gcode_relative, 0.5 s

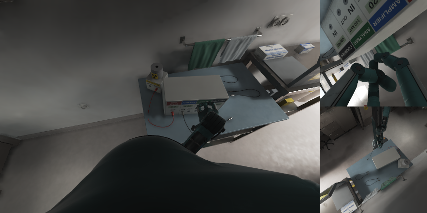R 381 -329 255, 82 -34 -45, 53 20 82, 15, tips 0 29 106, 8 5 153, -8 4 152. Base. Camera 106 -15 811, 50 -11 -86, -22 -98 0

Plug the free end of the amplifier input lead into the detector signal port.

G91 G1 X-0.3 Y0.0 Z0.1 A0.0 B0.0 C0.0 S13.8
M100 (thumb) 0.0 -0.1 -1.9
M100 (base) -1.0 0.0 0.1
